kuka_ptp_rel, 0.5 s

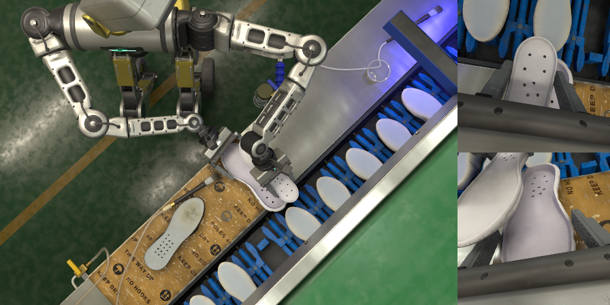R joints 75 -22 -108 74 1 -44 -88, 400 340 28, 56 76 -33, 80 -60 0, 106. L joints 114 80 -121 115 -135 75 87, 471 470 84, 52 48 -71, 68 -73 0, 62. Torso joints 253. Camera 488 305 1274, -10 -1 -100, -3 100 0

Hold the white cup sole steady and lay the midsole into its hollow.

R: PTP_REL {A1 0.04, A2 0.03, A3 0.02, A4 0.05, A5 0.04, A6 -0.01, A7 -0.01}
R: GRIP(102.0)
L: PTP_REL {A1 -2.87, A2 -9.18, A3 -4.20, A4 -2.13, A5 -5.31, A6 -0.27, A7 12.39}
L: GRIP(52.0)
